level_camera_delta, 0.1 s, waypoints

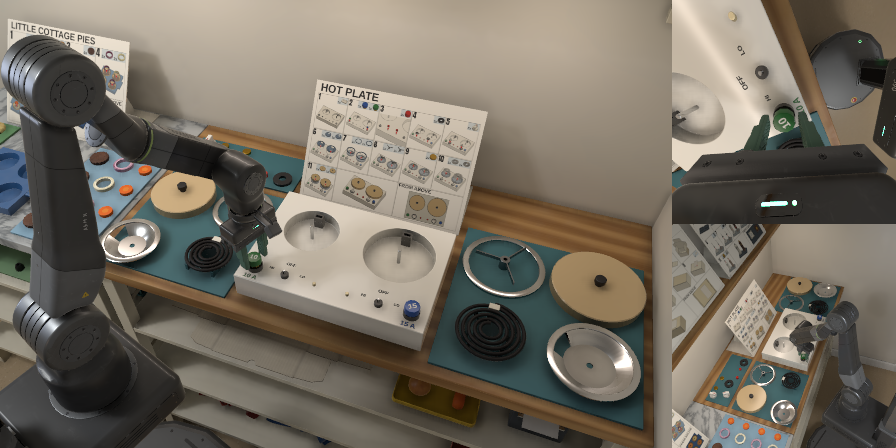R -182 914 818, 0 100 0, -67 0 -74, 40. Base. Camera 1019, -1 71 71, 100 1 0

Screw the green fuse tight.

R500499500500468500500 B500500500
